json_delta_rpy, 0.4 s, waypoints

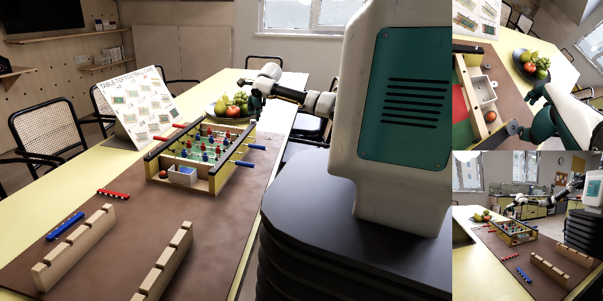R 472 -621 872, 3 -4 -100, 64 -76 5, 53, tips 11 14 124, 24 82 125, 6 83 125, -10 40 66, -21 39 60. Base. Camera 30 463 1286, 42 -79 -45, -88 -47 0

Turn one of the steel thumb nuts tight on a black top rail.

{"arm": {"position": {"x": -0.3, "y": 23.1, "z": -1.0}, "rotation": {"roll": 0.2, "pitch": 0.0, "yaw": 0.0}, "grip": 0.64, "thumb": {"thumb_x": 3.3, "thumb_y": -8.2, "thumb_z": 0.9}, "index": {"index_x": 0.0, "index_y": -0.2, "index_z": 0.0}, "middle": {"middle_x": 0.0, "middle_y": -0.3, "middle_z": 0.0}, "ring": {"ring_x": 0.0, "ring_y": 0.0, "ring_z": -0.2}, "little": {"little_x": 0.0, "little_y": 0.1, "little_z": -0.6}}}
